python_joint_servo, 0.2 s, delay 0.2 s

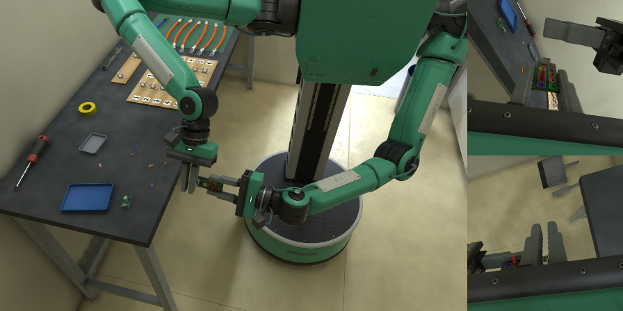R joints -43 109 27 128 -121 56 76, 527 -404 987, 49 -10 -87, -22 -98 -1, 8. L joints 38 -11 -54 68 -75 47 -17, 495 -349 962, -21 -98 -1, -49 10 87, 29. Torso joints 659. Camera 1005 -245 1679, -65 -7 -76, -10 99 0
right.servo_j([-0.755, 1.903, 0.479, 2.225, -2.114, 0.979, 1.334])
right.gripper.move(0.008)
left.servo_j([0.670, -0.198, -0.950, 1.191, -1.301, 0.828, -0.289])
left.gripper.move(0.029)
torso.move(0.659)

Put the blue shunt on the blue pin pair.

right.servo_j([-0.587, 1.455, 0.459, 2.250, -2.180, 1.233, 0.929])
right.gripper.move(0.026)
left.servo_j([0.670, -0.196, -0.948, 1.192, -1.300, 0.829, -0.289])
left.gripper.move(0.000)
